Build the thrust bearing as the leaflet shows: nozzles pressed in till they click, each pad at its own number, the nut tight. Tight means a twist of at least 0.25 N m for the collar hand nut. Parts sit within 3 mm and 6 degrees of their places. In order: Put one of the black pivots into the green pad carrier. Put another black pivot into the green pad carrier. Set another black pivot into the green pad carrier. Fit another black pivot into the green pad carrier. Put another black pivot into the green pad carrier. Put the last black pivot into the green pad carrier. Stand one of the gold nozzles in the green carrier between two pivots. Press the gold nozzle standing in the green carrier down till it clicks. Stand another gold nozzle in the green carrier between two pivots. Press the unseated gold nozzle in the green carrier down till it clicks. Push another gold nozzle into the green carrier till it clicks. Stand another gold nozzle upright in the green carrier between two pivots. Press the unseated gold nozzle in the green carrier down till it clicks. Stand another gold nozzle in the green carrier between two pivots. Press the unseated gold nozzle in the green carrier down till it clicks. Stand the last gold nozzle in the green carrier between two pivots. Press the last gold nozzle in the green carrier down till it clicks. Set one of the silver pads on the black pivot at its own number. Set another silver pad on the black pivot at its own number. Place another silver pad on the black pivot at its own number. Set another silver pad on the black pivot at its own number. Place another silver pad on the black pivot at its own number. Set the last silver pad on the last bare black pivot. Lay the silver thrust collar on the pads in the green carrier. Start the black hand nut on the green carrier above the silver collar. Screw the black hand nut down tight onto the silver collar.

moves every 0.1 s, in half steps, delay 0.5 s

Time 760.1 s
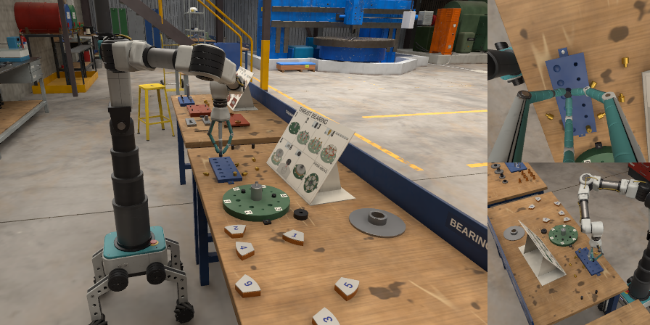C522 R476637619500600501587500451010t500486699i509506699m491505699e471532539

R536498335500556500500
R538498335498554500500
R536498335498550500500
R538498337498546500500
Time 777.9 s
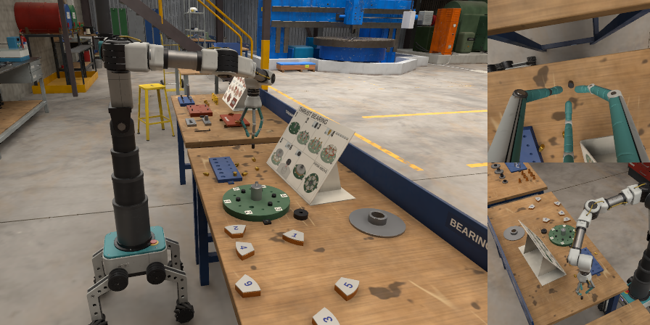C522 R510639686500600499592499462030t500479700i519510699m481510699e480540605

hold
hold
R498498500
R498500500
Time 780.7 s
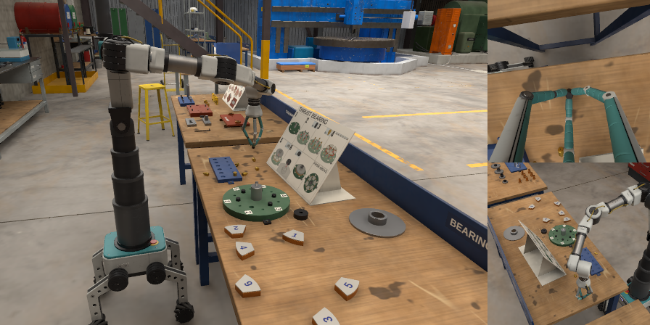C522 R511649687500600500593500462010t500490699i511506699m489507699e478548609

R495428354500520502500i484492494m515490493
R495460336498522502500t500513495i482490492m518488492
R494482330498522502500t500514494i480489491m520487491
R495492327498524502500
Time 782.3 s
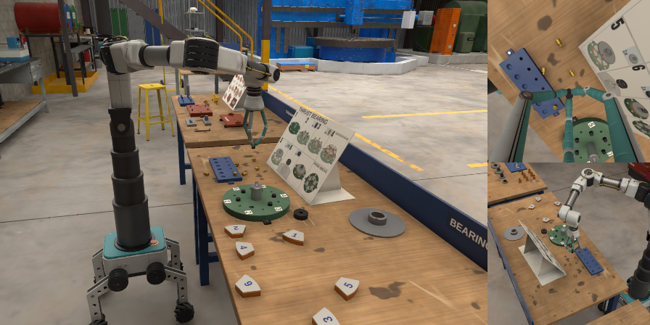C522 R510622605501600501568500426010t500490698i510506699m489507699e467527533

R495498325498526500500
R495500325500524500500
R495508325500522500500
R494520330498520500500
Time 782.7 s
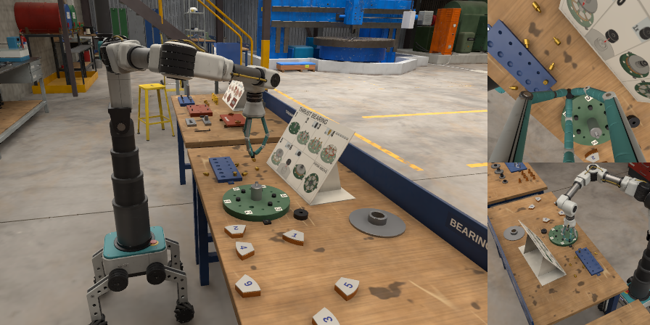C522 R509622578500600501556500417010t500490698i510506699m489507699e453529515

R495550346498518498500
R495578366498518498500
R496592399498514498500
R496588431498510500500
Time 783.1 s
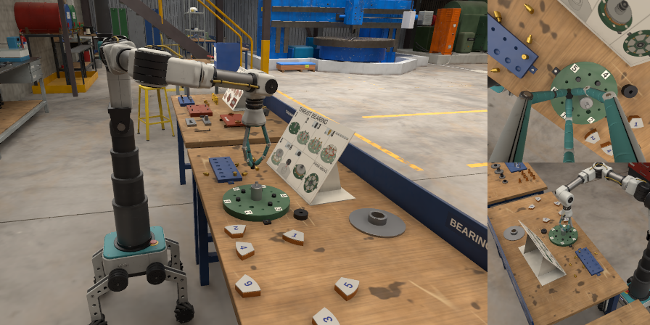C522 R509622550500600501544501410010t500490698i510506699m489507699e437532503

R496562462i479490491m521487490
R497532484500504498500
R497510496500502498500
hold
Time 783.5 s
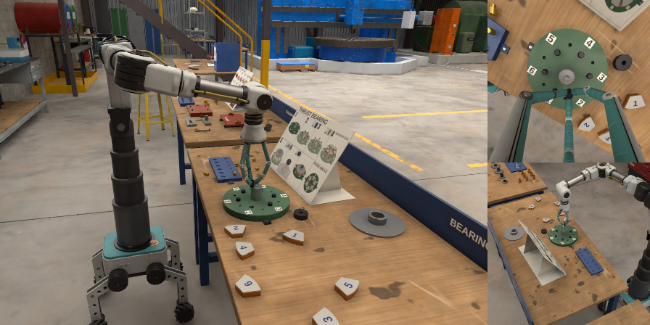C522 R509631526500600501534501406010t500490698i510506699m489507699e427535497

hold
hold
hold
hold
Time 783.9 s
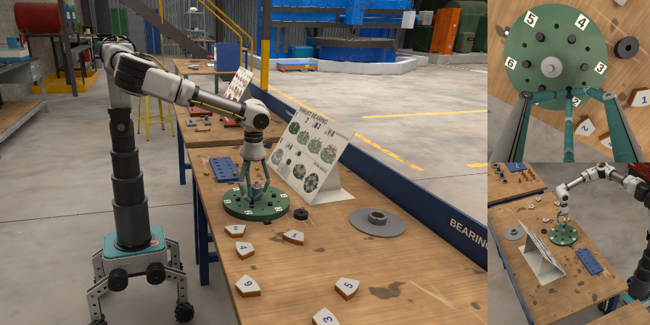C522 R509641519500600500531500405010t500490699i510506699m489507699e427536497

hold
R499496504
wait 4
R497506505496500501500
R497518507492500502500t500510497i484492494m517491493
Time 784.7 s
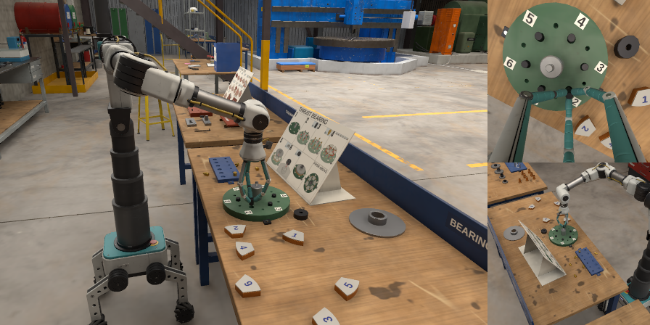C522 R508641519500600500531500405010t500490699i510506699m489507699e427536497

R497528507490500502500t500503499i494497498m506497498e529498512
R497530505t500499500i501500500m499500500e525496511
R498520502t500499500i501501500m499501500
R496510503t500498500i501501500m499501500
Rt500498500i501501500m498501500
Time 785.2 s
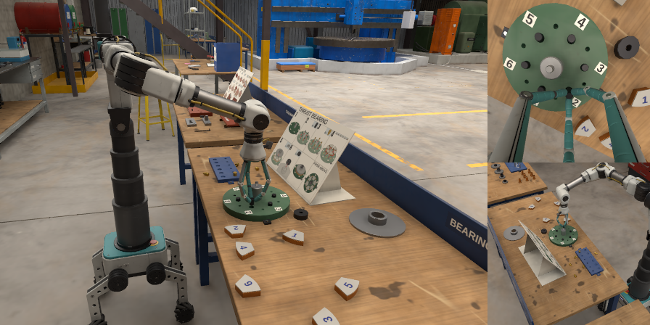C522 R509641520500600499531499405010t500490699i510506699m489507699e428536497

Rt500494500i504503500m495502500
Rt500493500i505503500m495502500
Rt500493500m497501500
Rt500495501
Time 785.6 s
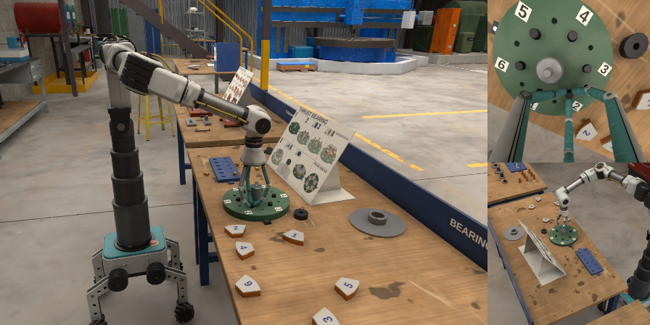C522 R509646520499600496531496405014t500488699i512507699m487508699e431536499

Rt500496501i501500500
R496492503m501500500
R497468507498502500500t500500501
R497436513496504499500t500501500
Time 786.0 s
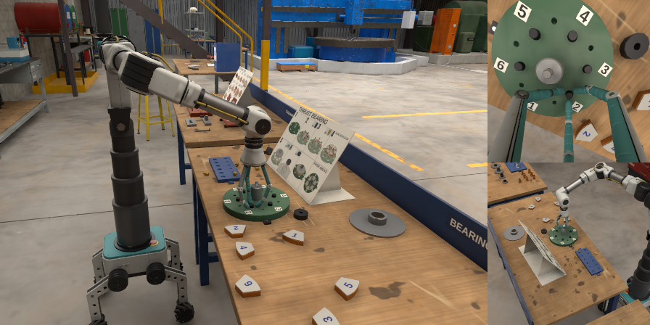C522 R509646520499600496531496405025t500482699i516510699m483510699e431536499

R499394525491510498500
R498366539487516495500
R498360568482524493500
R497374597480528492500
R498408631475532489500
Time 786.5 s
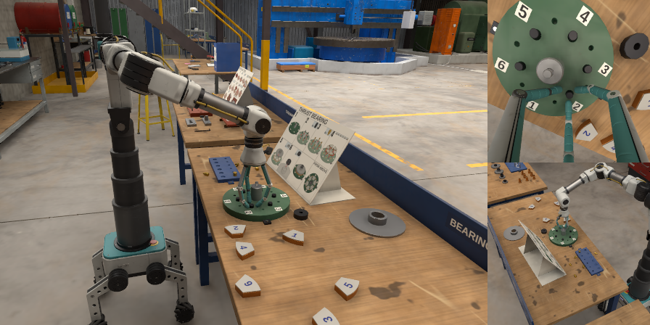C522 R508646520499600495531496405028t500478700i517510699m483510699e431536499

R499442653473534487500e592468559
R500470669472536485500e617462582
R499486676472538483500
R498496678471538479500
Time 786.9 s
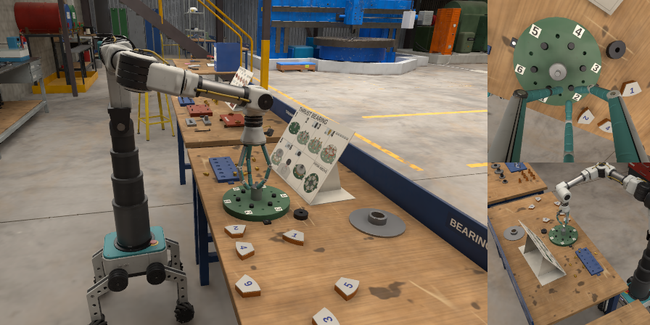C522 R509628525501600490523490403027t500480699i517510699m483510699e428534498

R496500678471538477500
R496502678472538475500
R496502678472540473500
R496502680474538471500e607500701
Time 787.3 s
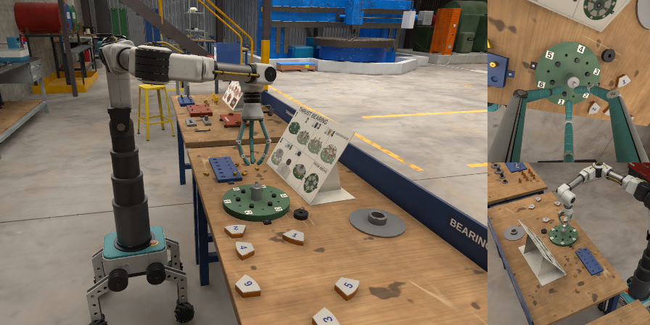C522 R509617546504597476505476403027t500480699i517510699m483510699e441529505

R496502680473538469500
R496504680473536467500e568504721
R496504678475534466500e547504731
R495508677475530466500e524502738
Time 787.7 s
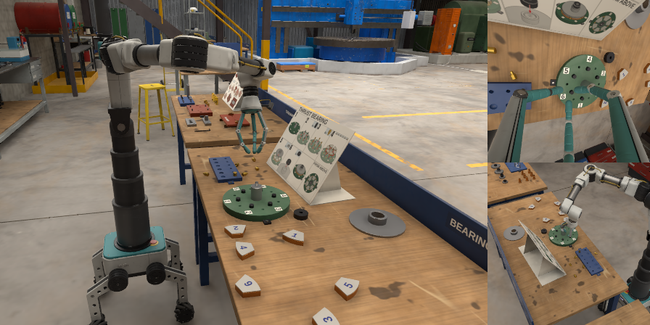C522 R510616572508591460483462409027t500480699i517510699m483510699e463525527

R495514675477528466500e502510738
R495540664479524466500e482540730
R496572650481522467500e464576714
R496608617484520471500e453610681
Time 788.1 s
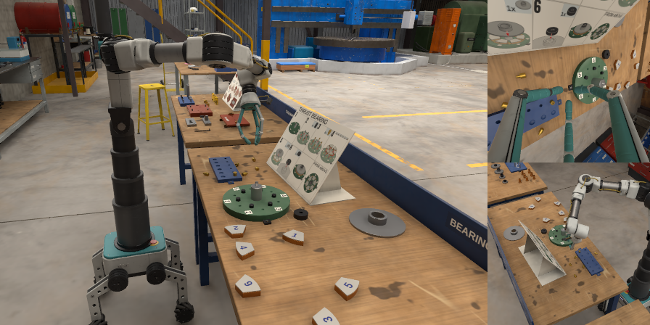C522 R511616599511582445458453422027t500480699i517510699m483510699e478525559

R495630587485516475500e443630649
R497626556487512478500
R497604535492508483500
R498568519496504489500
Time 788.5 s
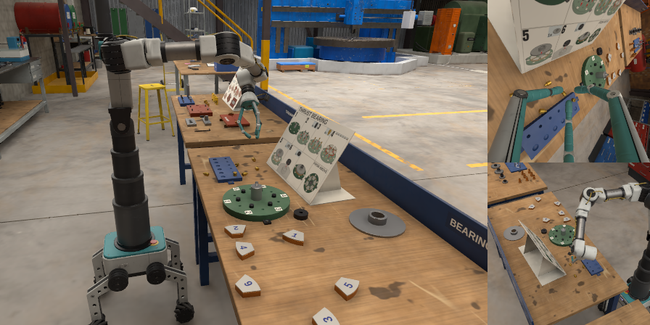C522 R511618625515571432438453437027t500480699i517510699m483510699e481526597

hold
hold
hold
hold
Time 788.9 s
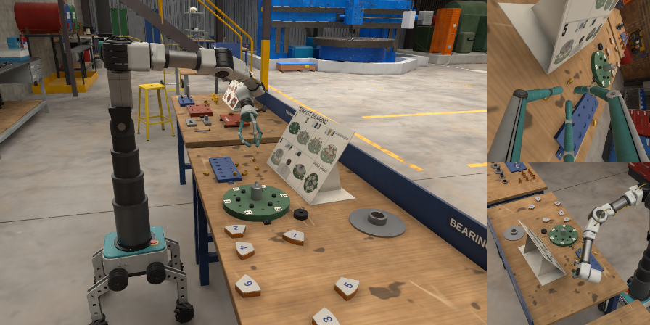C522 R511636640517562423426456449027t500480699i517510699m483510699e473544623

hold
hold
hold
hold
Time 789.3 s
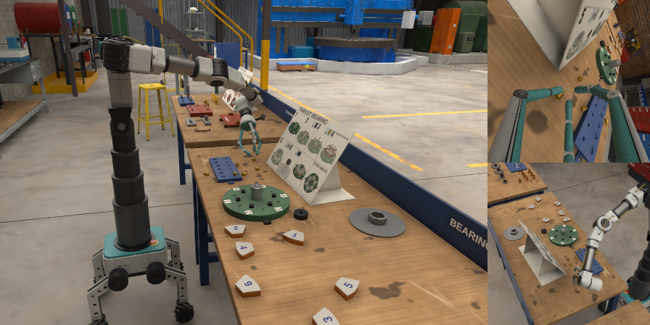C522 R511644643518560422423459451027t500480699i517510699m483510699e469553629

R496498499
hold
hold
R498498500
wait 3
R498512498500496498500
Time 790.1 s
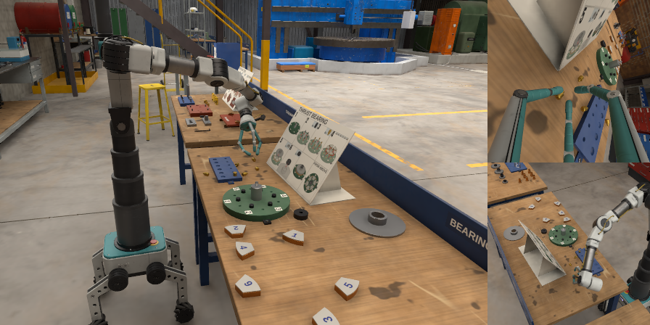C522 R511644642518560422423459451027t500480699i517510699m483510699e469553629

R497526496500494498500
R495538497
R496540499
R496530501
R498516500t500503500i498499500m502499500
Rt500504500i496498500m504497500
Rt500504500
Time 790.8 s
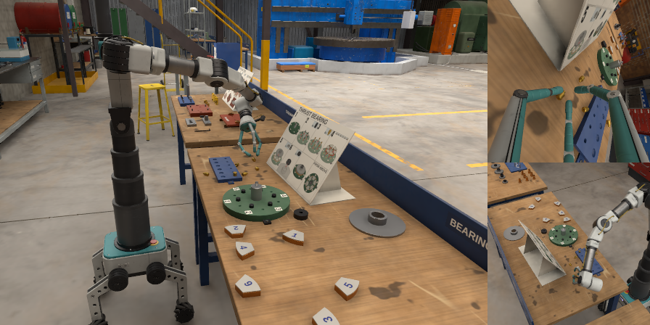C522 R511646642519560422424460450027t500480699i517510699m483510699e469553629

Rt500503501i496498500m504497500
Rt500498501i496498500m500499500
hold
Ri496498500
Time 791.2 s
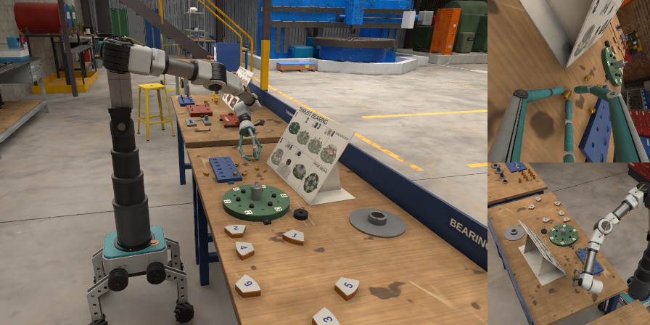C522 R512651642521559422424460449025t500481699i517510699m484510699e467557630

Ri496498500
Ri496498500
Rt500500501i500499500m501499500
Rt500504499i495497498m507495498
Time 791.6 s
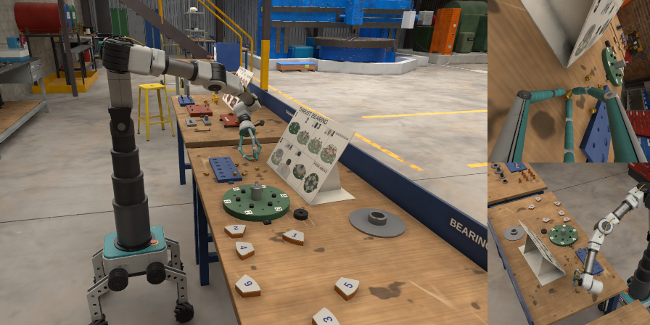C522 R511651642521560422424460449016t500486699i512507699m487509700e467557630

Rt500508498i490494496m511493496
hold
R495496497502500500500
R496470489507502494500t500506498m509493496
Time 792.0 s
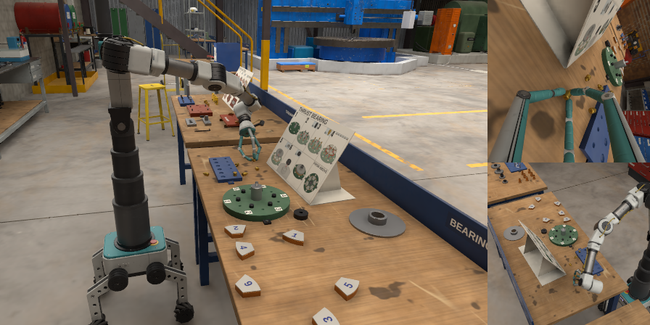C522 R511651642521559422424460449014t500485699i509505700m487509700e467557630

R495442475514506487500e548438433
R494422442525512474500t500505498i495498498m507493497e570408384
R490418412535518462500t500504499i497499499m505494498e573394340
R488430382548526453500t500505498
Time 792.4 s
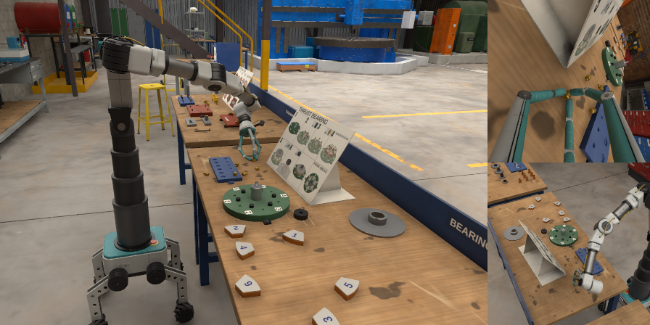C522 R511652642521560422424460449012t500487699i508505699m488508699e467557630

R484450362559534447500t500506498i496498498m507493497
R482468353568542445500t500507497i495497497m509493496
R480482353573546446500t500507498m509492496
R479488357578550451500t500506498i496498498m508493496
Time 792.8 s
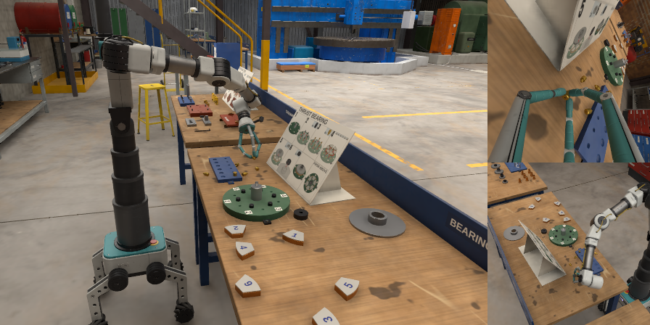C522 R511646639523563426421467448010t500486699i506503699m488508699e473549622

R478490362579550457500t500504499i498499500m506494497
R480492361580554463500
R481492359581554467500
R483494357580556473500
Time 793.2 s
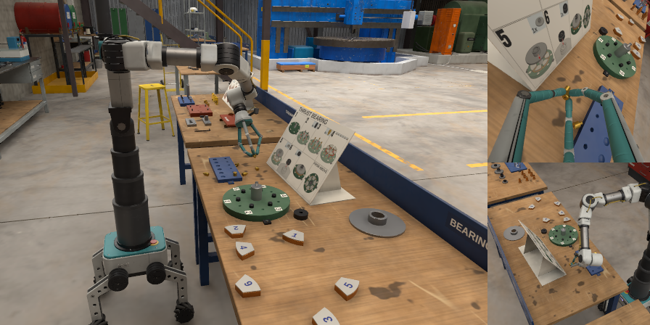C522 R511638620532574441410505457010t500487699i506504698m488508699e482534588

R484494354581556479500
R485498348581554485500
R485504338580552490500
R486510344570546494500
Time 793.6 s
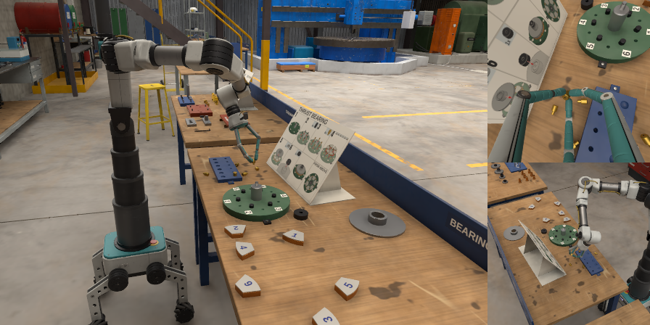C522 R509638599540585466408539492011t500486699i506504698m488508699e475529547

R488516364555536497500e309524417
R492514402536524497500
R497510445520514498500i499499499m506493497
hold
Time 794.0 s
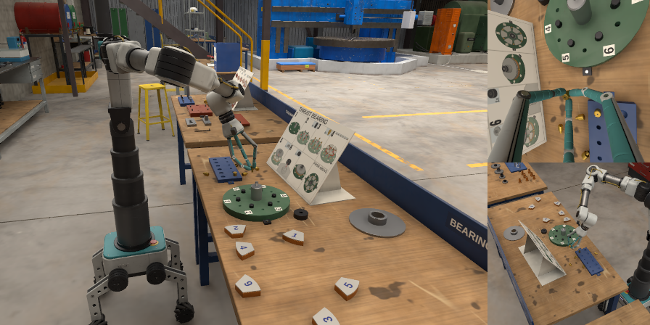C522 R507638578544589493418543538011t500486699i506504699m488508699e446533509

R497500495504502499500
hold
hold
hold
